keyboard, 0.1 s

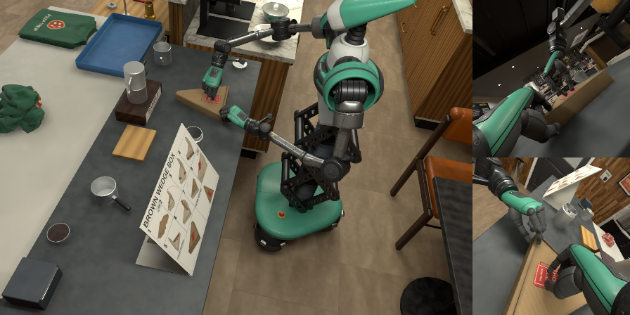R 17 1162 1311, 0 100 1, -34 1 -94, 4, tips 11 32 124, 16 59 125, 6 44 75, -10 40 66, -21 39 59. L 63 1186 1219, -65 64 42, 54 77 -34, 11, tips 15 -29 125, 15 -65 125, 6 -44 74, -10 -40 66, -21 -39 60. Base. Camera 2096, 8 77 63, 99 -10 0

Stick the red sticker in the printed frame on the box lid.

R> d3 x1 L> x11
